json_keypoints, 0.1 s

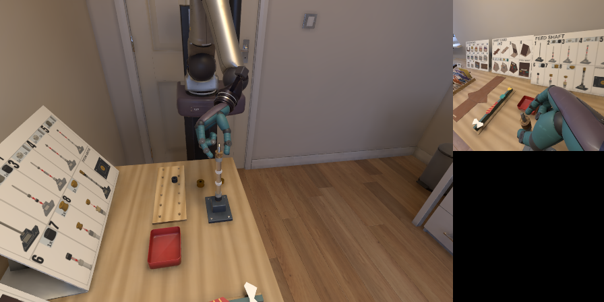R 536 -4 208, 72 15 -68, 20 -98 0, 17, tips 15 24 124, 15 69 126, 7 44 74, -10 40 66, -22 39 60. Camera 1030 -80 533, -82 17 -54, 18 98 3
{"arm": {"points": [450.5, -21.0, 289.8, 532.7, 14.7, 207.9, 540.1, -21.7, 208.0], "thumb": [15.1, 24.1, 124.5], "index": [15.0, 68.5, 125.8], "middle": [6.7, 43.9, 74.4], "ring": [-10.0, 39.8, 66.3], "little": [-21.7, 39.0, 60.0]}}

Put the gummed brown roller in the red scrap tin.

{"arm": {"points": [449.4, -20.6, 289.0, 532.7, 11.6, 207.5, 538.8, -18.1, 207.6], "thumb": [15.1, 29.0, 124.5], "index": [15.5, 61.7, 125.8], "middle": [6.6, 43.7, 73.9], "ring": [-10.0, 39.9, 65.6], "little": [-21.3, 39.1, 59.4]}}
